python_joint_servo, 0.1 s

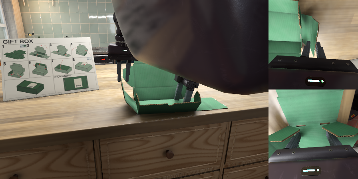R joints 90 52 -114 106 -56 -1 65, 449 -192 16, 5 20 -98, -98 22 0, 79. L joints 106 11 -113 90 -72 9 156, 501 28 118, 11 6 -99, 21 98 8, 18. Torso joints 814. Base. Camera -106 181 268, 91 -29 -30, -31 -95 -2
right.servo_j([1.578, 0.913, -1.989, 1.852, -0.983, -0.022, 1.127])
right.gripper.move(0.079)
left.servo_j([1.843, 0.194, -1.971, 1.567, -1.259, 0.150, 2.719])
left.gripper.move(0.018)
torso.move(0.814)
base.move(0.000, 0.000, 0.000)

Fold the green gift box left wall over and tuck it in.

right.servo_j([1.623, 0.956, -1.958, 1.914, -1.035, -0.009, 1.150])
right.gripper.move(0.101)
left.servo_j([1.858, 0.364, -1.987, 1.694, -1.180, 0.027, 2.676])
